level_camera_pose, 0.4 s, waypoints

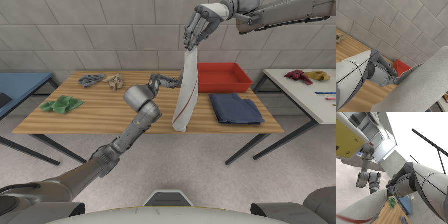R 82 145 442, -54 83 -12, -70 -52 -48, 0, tips 18 47 134, 26 54 136, 9 54 136, -11 51 132. L 34 323 473, 87 34 35, 37 0 -93, 0, tips 17 -40 136, 26 -54 136, 7 -54 137, -12 -52 131. Base. Head 0 49. Camera 622, 0 75 66, 100 0 0
R520536361446583488430448452000t500500500i500500500m500500500r500500500 L509581368587534535537500407000t500500500i500500500m500500500r500500500 B500500500 E500500

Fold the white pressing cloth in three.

R520536361446583488429448452000t504534482i493478489m497488494 Lt505460481i493521490m499513493
